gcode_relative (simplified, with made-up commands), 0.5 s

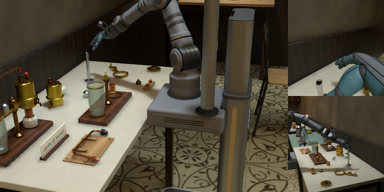R 585 -241 189, 59 31 -74, 47 -88 0, 81, tips 13 -9 103, 20 86 105, 5 87 106. Base. Camera -230 1491 733, 28 -87 -40, -96 -29 -3

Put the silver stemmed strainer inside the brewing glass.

G91 G1 X9.6 Y5.9 Z-12.4 A0.0 B0.0 C0.0 S63.7
M100 (thumb) 0.1 14.1 1.1
M100 (index) 0.0 -10.1 0.2
M100 (middle) 0.1 -9.3 -0.6
